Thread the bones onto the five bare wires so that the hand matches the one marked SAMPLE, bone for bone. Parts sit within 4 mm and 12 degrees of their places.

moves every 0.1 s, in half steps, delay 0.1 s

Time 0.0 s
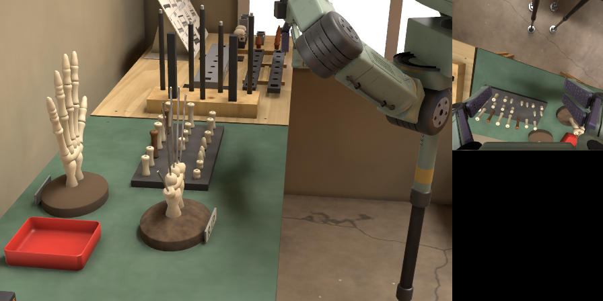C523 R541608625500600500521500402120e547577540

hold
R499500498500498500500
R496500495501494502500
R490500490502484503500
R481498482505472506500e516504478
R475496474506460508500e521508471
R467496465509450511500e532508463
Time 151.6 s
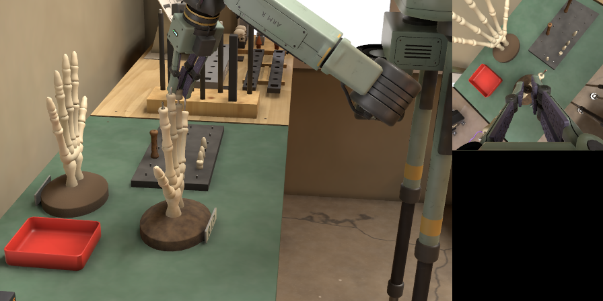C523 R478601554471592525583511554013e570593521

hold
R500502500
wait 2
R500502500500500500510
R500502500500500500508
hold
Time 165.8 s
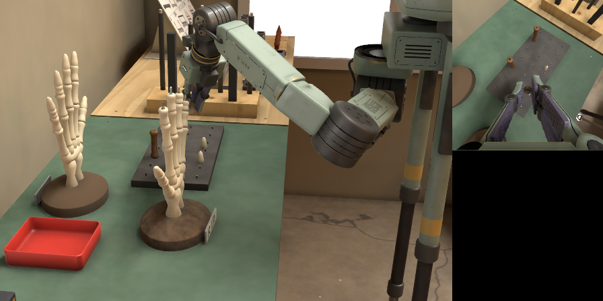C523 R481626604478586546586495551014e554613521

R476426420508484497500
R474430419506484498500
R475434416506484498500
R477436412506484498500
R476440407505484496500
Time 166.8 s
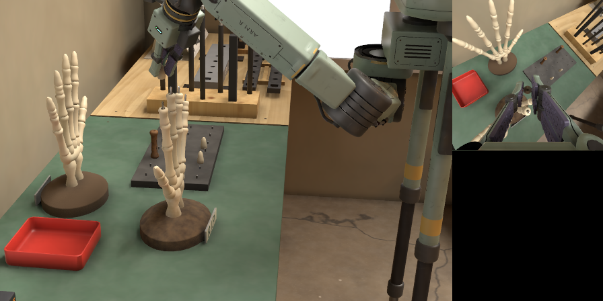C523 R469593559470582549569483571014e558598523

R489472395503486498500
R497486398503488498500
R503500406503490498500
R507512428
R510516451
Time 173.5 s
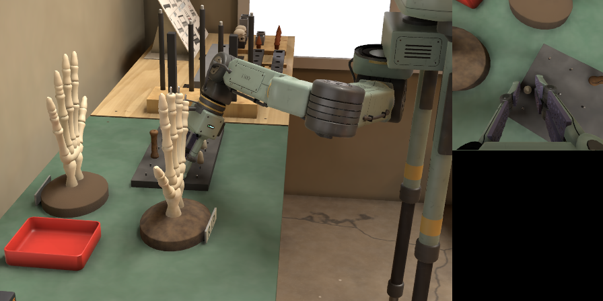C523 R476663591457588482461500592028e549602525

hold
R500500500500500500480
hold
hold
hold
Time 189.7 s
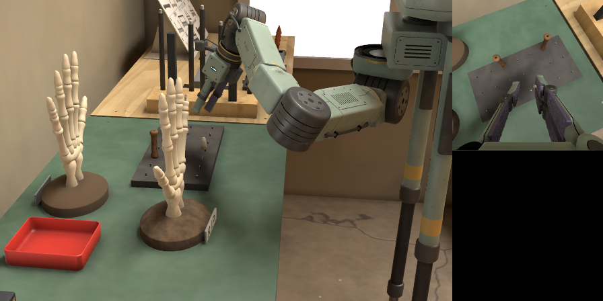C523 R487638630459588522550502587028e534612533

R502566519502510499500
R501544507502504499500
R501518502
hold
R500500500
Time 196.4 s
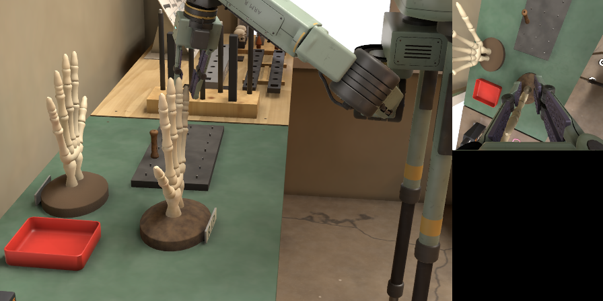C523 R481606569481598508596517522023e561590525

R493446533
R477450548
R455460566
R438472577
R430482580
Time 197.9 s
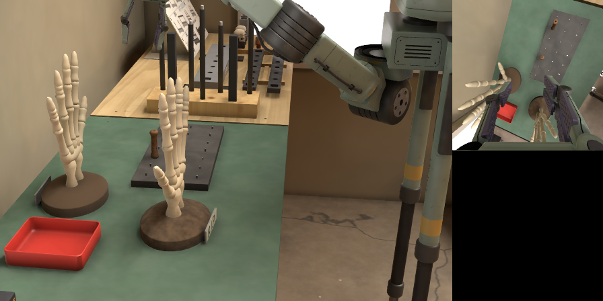C523 R455590604481598508596517522060e532574554

hold
hold
hold
hold
hold
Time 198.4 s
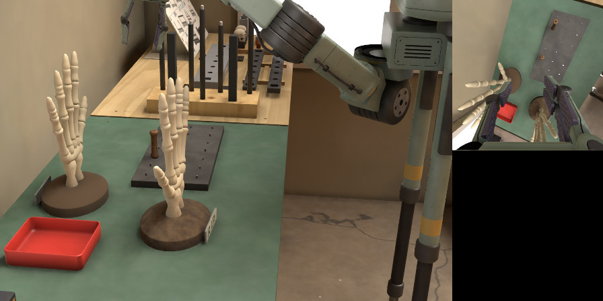C523 R455590604481598508596517522060e532574554

hold
hold
hold
hold
hold
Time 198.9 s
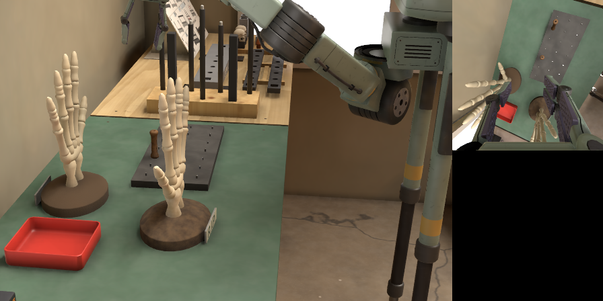C523 R455590604481598508596517522060e532574554

done
